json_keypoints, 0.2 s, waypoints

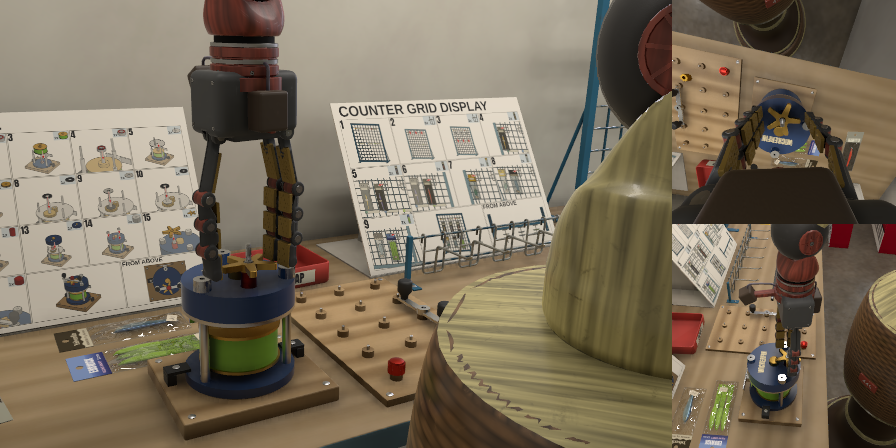R 406 -94 168, 0 0 -100, 44 90 0, 68. Camera 84 472 385, 36 -89 -28, -93 -38 2
{"arm": {"points": [405.4, -94.0, 287.7, 386.4, -133.8, 167.7, 424.9, -54.6, 167.7]}}

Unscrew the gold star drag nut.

{"arm": {"points": [406.5, -94.5, 287.3, 373.9, -124.3, 167.4, 439.2, -65.4, 167.3]}}
